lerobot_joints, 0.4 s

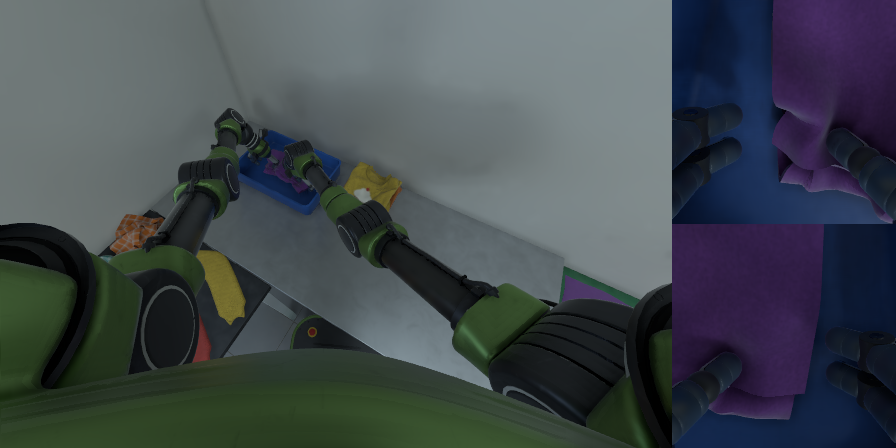R joints -36 50 35 5 -49 151, 669 182 33, 12 -19 -97, -52 -85 10, 50, tips 0 -35 146, 12 33 146, -12 33 146. L joints 17 56 23 33 -87 51, 757 364 34, 25 8 -96, -21 -97 -14, 50, tips 0 35 146, 12 -33 146, -12 -33 146. Torso joints 598. Base. Head 5 62. Camera 98 7 784, 47 4 -88, 9 -100 0
{"right_j1.pos": -36.3, "right_j2.pos": 49.7, "right_j3.pos": 35.3, "right_j4.pos": 5.3, "right_j5.pos": -49.1, "right_j6.pos": 150.8, "right_grip.pos": 40, "right_thumb_x.pos": 0.0, "right_thumb_y.pos": -34.7, "right_thumb_z.pos": 145.7, "right_index_x.pos": 11.5, "right_index_y.pos": 32.6, "right_index_z.pos": 146.5, "right_middle_x.pos": -11.5, "right_middle_y.pos": 32.8, "right_middle_z.pos": 146.4, "left_j1.pos": 16.8, "left_j2.pos": 56.3, "left_j3.pos": 22.7, "left_j4.pos": 33.5, "left_j5.pos": -86.8, "left_j6.pos": 51.2, "left_grip.pos": 40, "left_thumb_x.pos": 0.0, "left_thumb_y.pos": 34.6, "left_thumb_z.pos": 145.9, "left_index_x.pos": 11.5, "left_index_y.pos": -32.8, "left_index_z.pos": 146.5, "left_middle_x.pos": -11.5, "left_middle_y.pos": -32.9, "left_middle_z.pos": 146.2, "t1.pos": 597.6, "forward.pos": 0.0, "left.pos": 0.0, "turn_left.pos": 0.0, "pan.pos": 5.1, "tilt.pos": 62.0}

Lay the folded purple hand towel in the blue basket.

{"right_j1.pos": -36.4, "right_j2.pos": 50.8, "right_j3.pos": 32.9, "right_j4.pos": 4.4, "right_j5.pos": -49.5, "right_j6.pos": 151.3, "right_grip.pos": 31, "right_thumb_x.pos": 0.0, "right_thumb_y.pos": -27.0, "right_thumb_z.pos": 144.7, "right_index_x.pos": 11.5, "right_index_y.pos": 26.2, "right_index_z.pos": 146.0, "right_middle_x.pos": -11.5, "right_middle_y.pos": 26.4, "right_middle_z.pos": 145.9, "left_j1.pos": 16.7, "left_j2.pos": 56.1, "left_j3.pos": 22.7, "left_j4.pos": 32.1, "left_j5.pos": -85.3, "left_j6.pos": 51.2, "left_grip.pos": 29, "left_thumb_x.pos": 0.0, "left_thumb_y.pos": 28.0, "left_thumb_z.pos": 145.5, "left_index_x.pos": 11.5, "left_index_y.pos": -26.5, "left_index_z.pos": 146.5, "left_middle_x.pos": -11.5, "left_middle_y.pos": -27.5, "left_middle_z.pos": 146.2, "t1.pos": 597.3, "forward.pos": 0.0, "left.pos": 0.1, "turn_left.pos": 0.0, "pan.pos": 5.1, "tilt.pos": 62.0}
